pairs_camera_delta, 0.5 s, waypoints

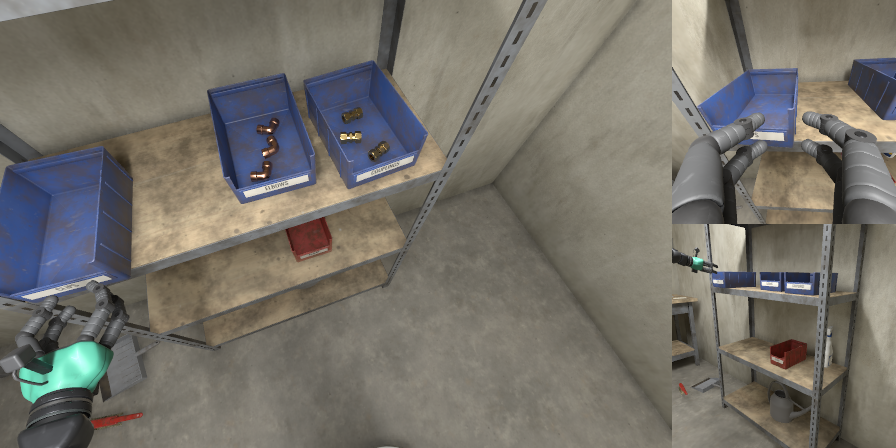R -405 123 476, -39 -67 63, 92 -34 21, 41, tips 19 -29 146, 18 29 146, -18 28 147, -18 -28 146. Camera 1097, -1 -45 -89

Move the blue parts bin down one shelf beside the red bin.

position x=-16 y=-50 z=+39 rotation rx=-2.9 ry=+0.4 rz=-0.1 grip=+1 thumb thumb_x=+0 thumb_y=+0 thumb_z=+0 index index_x=+0 index_y=+0 index_z=+0 middle middle_x=+0 middle_y=+0 middle_z=+0 ring ring_x=+0 ring_y=+0 ring_z=+0
